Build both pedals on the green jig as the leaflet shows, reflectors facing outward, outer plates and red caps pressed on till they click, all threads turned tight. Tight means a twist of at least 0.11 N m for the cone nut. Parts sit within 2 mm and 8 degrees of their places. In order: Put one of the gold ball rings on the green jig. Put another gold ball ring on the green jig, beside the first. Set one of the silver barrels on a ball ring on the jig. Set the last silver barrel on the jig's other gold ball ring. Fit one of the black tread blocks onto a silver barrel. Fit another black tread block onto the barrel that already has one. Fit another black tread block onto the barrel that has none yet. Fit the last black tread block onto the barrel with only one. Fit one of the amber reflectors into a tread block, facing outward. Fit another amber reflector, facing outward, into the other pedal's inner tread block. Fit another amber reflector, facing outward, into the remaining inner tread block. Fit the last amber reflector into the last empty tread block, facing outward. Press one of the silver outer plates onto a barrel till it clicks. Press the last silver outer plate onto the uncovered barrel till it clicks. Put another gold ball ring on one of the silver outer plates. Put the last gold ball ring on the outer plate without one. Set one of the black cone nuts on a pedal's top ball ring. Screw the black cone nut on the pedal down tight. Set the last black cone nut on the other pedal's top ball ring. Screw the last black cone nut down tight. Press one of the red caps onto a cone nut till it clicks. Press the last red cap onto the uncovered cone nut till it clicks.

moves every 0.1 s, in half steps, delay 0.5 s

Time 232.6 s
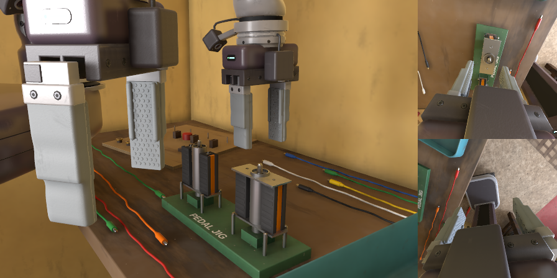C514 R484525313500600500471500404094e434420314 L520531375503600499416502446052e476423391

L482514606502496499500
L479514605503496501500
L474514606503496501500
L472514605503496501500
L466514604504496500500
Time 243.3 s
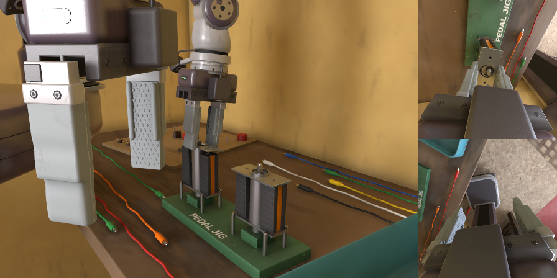C514 R484525314500600500471500404094e434420314 L498544407488599491418485444035e475425409

L497500499506500491500
L496502500507500489500
L498502501509500487500
L498500501507500489500
L500500500505500492500
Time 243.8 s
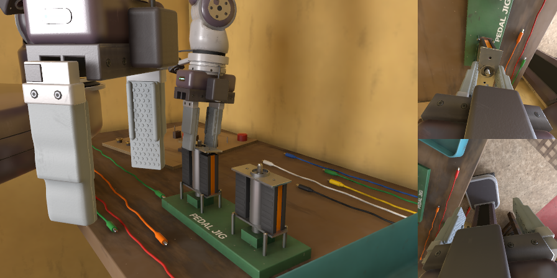C514 R484525314500600500471500404094e434420314 L498544406490599492418487444035e475425408

L500502500
L498506501502500499500
L498510501
L497516499
L497522499
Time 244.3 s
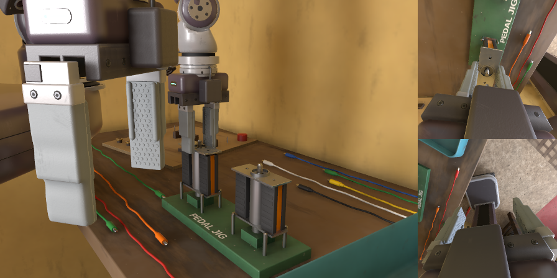C514 R484525314500600500471500404094e434420314 L498545406501600499417500444035e471424406

L498524501
L498524501
hold
L498516501
L498510501
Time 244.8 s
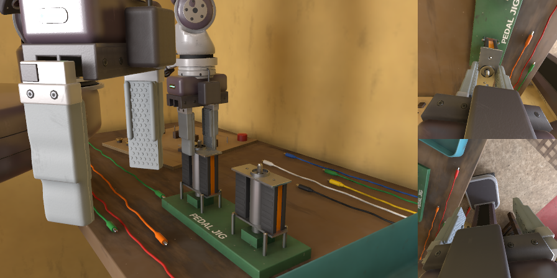C514 R484525313501600500471500404094e434420314 L498546406502600500418502443035e472424406

L498502501
L497496499
L497494499
hold
hold
